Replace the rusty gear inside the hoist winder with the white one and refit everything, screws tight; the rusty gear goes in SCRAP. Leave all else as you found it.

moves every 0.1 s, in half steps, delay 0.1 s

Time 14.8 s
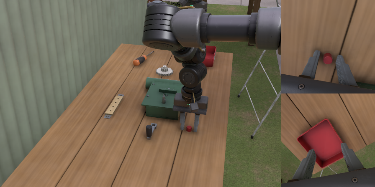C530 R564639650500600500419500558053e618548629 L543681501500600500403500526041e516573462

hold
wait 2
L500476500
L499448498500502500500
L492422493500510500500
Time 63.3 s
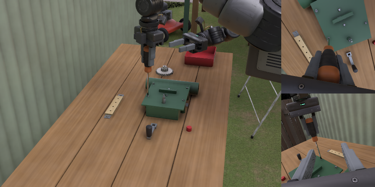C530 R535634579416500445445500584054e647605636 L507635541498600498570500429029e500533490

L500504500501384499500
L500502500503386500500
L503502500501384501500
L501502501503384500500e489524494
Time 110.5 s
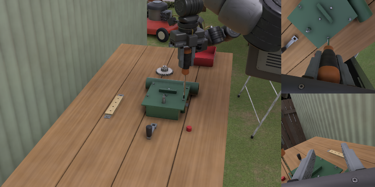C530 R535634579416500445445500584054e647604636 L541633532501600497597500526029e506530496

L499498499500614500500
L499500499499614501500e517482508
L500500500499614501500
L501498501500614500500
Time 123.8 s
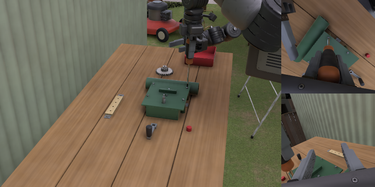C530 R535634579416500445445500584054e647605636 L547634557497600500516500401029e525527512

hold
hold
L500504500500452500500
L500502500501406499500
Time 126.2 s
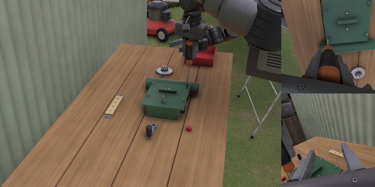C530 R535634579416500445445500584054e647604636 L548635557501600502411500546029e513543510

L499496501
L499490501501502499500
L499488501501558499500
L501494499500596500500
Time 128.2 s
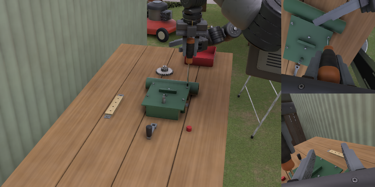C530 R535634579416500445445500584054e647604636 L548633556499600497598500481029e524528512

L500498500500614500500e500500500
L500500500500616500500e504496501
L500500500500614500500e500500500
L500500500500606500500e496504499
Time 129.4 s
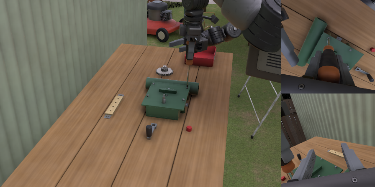C530 R535634579416500445445500584054e647604636 L547635556497600500503500400029e525528513

L500502500500386500500
L500502497501384499500
L500502497503384500500
L501502499501384499500
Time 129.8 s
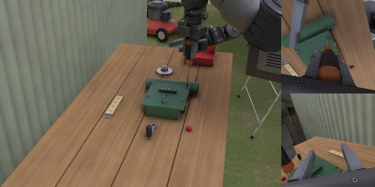C530 R535634579416500445445500584054e647604636 L547635556497600497569500427029e521533513

L500502500501384499500
L501502501501382499500
L501502501501382499500
L503502500501384499500e482526493
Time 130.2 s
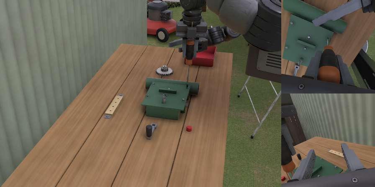C530 R535634579416500445445500584054e647604636 L547635556500600496600500503029e517540512

L501502501501384499500e487512493
L501502501501382499500e490506493
L501502501503384500500
L501502501503384500500e490506493
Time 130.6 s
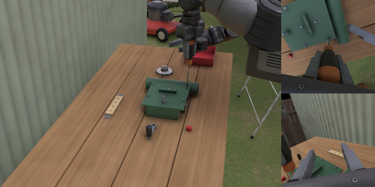C530 R535634579416500445445500584054e647604636 L548635556502600497565501576029e515543511

L500502503501384499500e491504494
L500502503501386499500e491506494
L501502501503384500500e496500496
L500502503503386500500
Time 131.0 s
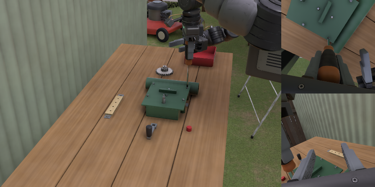C530 R535634579416500445445499584054e647604636 L548635556503600500487501599029e513544510

L500502503503386500500e497500497
L499502501503384500500e499500499
L499502501503386500500e499498499
L499502501503396500500e503492500
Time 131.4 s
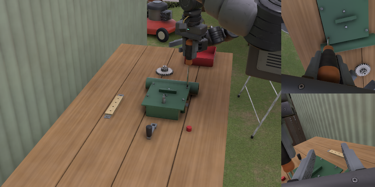C530 R535634578416500445445500584054e647604636 L548635557501600502417500556029e513544510

L499496501
L499490501500504500500
L500488503500560500500
L500494500500596500500
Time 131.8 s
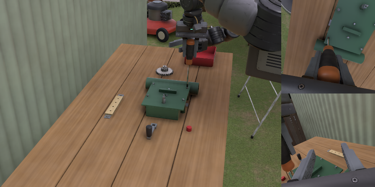C530 R535634579416500445445500584054e647605636 L548634557500600503401500515029e513542509

L501498499500612500500
L501500499500614500500
L501498499500614500500
L500500497500612500500
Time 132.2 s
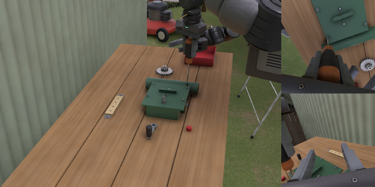C530 R535634579416500445445500584054e647604636 L548633557503600502442500581029e515538509

L501498499500614500500
L500498497499614501500e521472507
L500500497499614501500
L500500500500614500500
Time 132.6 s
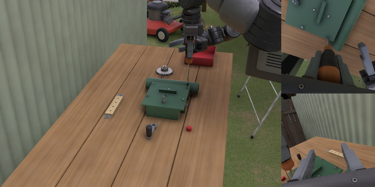C530 R535634579416500445445500584054e647604636 L548633556503600499521500598029e518534510

L500500500499614499500e527472507
L499498499499614499500
L499498499500612500500e516486504
L499498499500614500500e509494503
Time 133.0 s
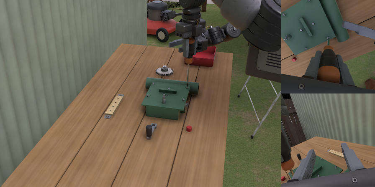C530 R535634579416500445445500584054e647604636 L548633557502600497587500550029e523528512

L499500499500614500500e504498501
L499500499500614500500e501502501
L500500500500614500500e501502501
L500498500500614500500e497504500
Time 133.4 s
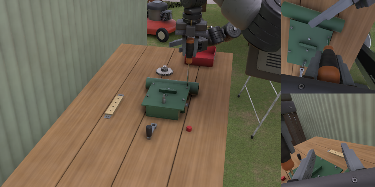C530 R535634579416500445445500584054e647604636 L548633556499600497595500469029e525528512

L500498500500614500500
L500500500499614499500e506492500
L499500501500614500500e499498499
L500500500500606500500e494504497
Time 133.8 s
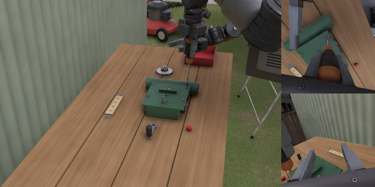C530 R535634579416500445445500584054e647604636 L547633556497600499542500409029e525527512

L499506499500568500500
L499512499
L500510500
hold
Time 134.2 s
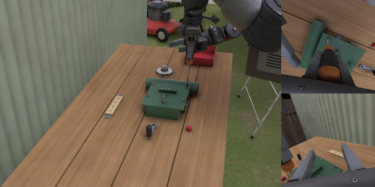C530 R535634579416500445445500584054e647605636 L547635556497600500492500400029e524528512

L500502500500500500500
hold
L500502500500492500500
L500502500500454500500
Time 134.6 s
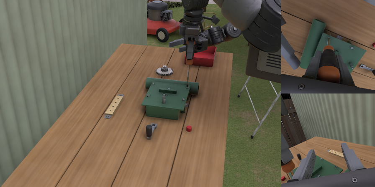C530 R535634579416500445445500584054e647605636 L547635557497600500491500400029e524528512

L501502499500412500500
L501502499500390500500
L501502499501384499500
L500502497501384499500
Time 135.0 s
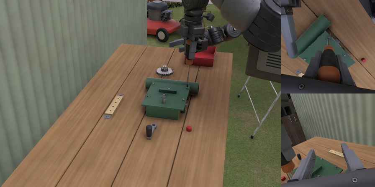C530 R535634579416500445445500584054e647605636 L547635557497600498542500409029e523532513

L501502499501384499500
L501502499501382499500
L503502500501384499500
L501502501501386499500
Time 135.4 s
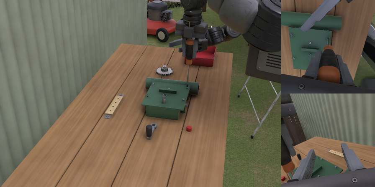C530 R535634579416500445445500584054e647605636 L547635556499600497596500471029e518538512

L501502501501384499500e483524494
L501502501501382499500
L501502501501384499500e487510493
L501502501501384499500
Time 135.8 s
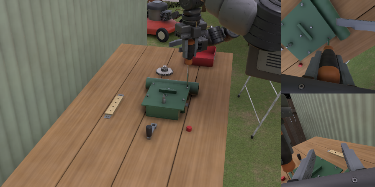C530 R535634579416500445445500584054e647604636 L548635556501600497591501543029e515543511

L501502501503384500500e493498493
L501502501503386500500
L500502503503384500500e490506493
L500502503503386500500e496498496
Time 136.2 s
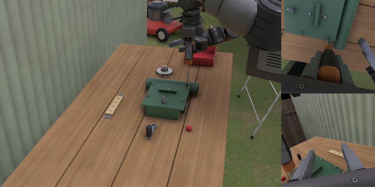C530 R535634578416500445445500584054e647604636 L548635556503600499518500598029e513544510

L500502503501388499500
L500502503503386500500e496500496
L500502503503386500500e497500497
L500502503503386500500e501494499
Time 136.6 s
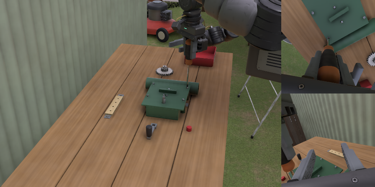C530 R535634579416500445445500584054e647604636 L548635556502600501440500580029e513544509

L499500501503394500500e503492500
L499494501501444499500
L499488501501504499500
L499490501500560500500
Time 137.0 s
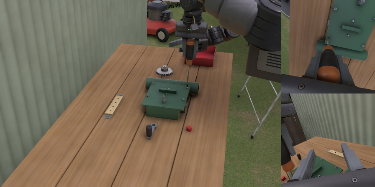C530 R535634579416500445445500584054e647604636 L548634557501600503403500525029e513542509

L501496499500594500500
L503498500500610500500
L501498499500614500500
L499498499500614500500
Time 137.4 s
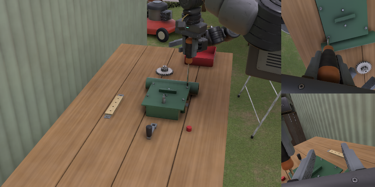C530 R535634579416500445445500584054e647604636 L548633557503600502434500575029e514539509

L500500497500614500500
L501500499500614500500
L501500499500614500500e526470508
L500500500500614500500
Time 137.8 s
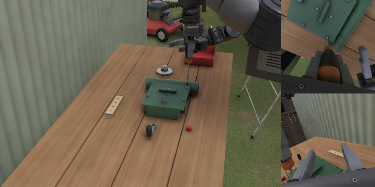C530 R535634579416500445445500584054e647604636 L548633556504600500501500600029e517535510

L499498499500614500500
L499498499500614500500
L499498499500614500500
L499500499500614500500e517486506
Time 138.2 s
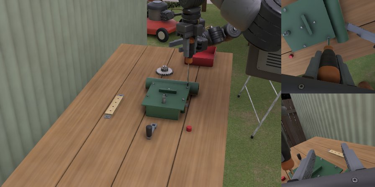C530 R535634579416500445445500584054e647604636 L548633557502600497581500558029e522529511

L499500499500614500500e506498503
L499500499500614500500e504498501
L499498499500614500500e501502501
L500498500500614500500
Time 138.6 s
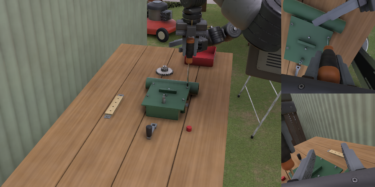C530 R535634579416500445445500584054e647604636 L548633556500600497599500489029e525527512

L500500500500614500500e500500500
L500500500500614500500
L500500500500614500500e501496499
L500498500499614501500e493506499
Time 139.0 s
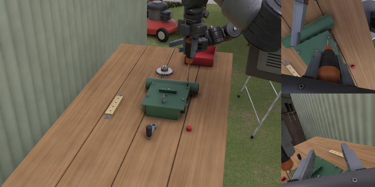C530 R535634579416500445445500584054e647604636 L547633556497600499550500413029e525527512

L500500500500606500500
L500508500499566499500
L500512500500526500500
hold
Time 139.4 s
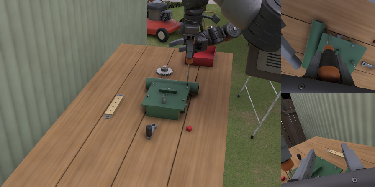C530 R535634579416500445445500584054e647604636 L547634557497600501482500402029e524527512

L500504500500500500500
hold
hold
L500502500500454500500
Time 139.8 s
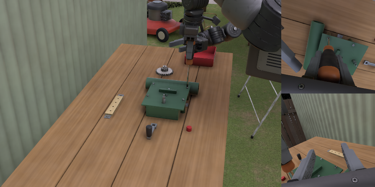C530 R535634579416500445445500584054e647604636 L547635557497600501480500402029e525528512

L500502500500408500500
L500502500500388500500
L500502497501386499500
L500502497503386500500
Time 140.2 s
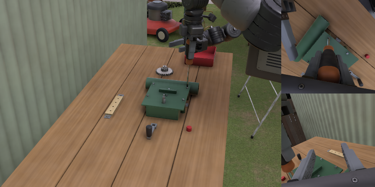C530 R535634579416500445445500584054e647604636 L547635557496600498531499405029e523531513

L501502499501384499500
L501502499501386499500
L503502500501384499500
L503502500501384499500
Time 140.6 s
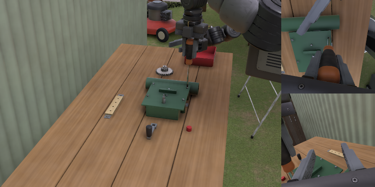C530 R535634579416500445445500584054e647604636 L547635556498600497591500458029e519537512

L501502501501386499500
L501502501501386499500e482526493
L501502501501384499500e489504492
L501502501503386500500
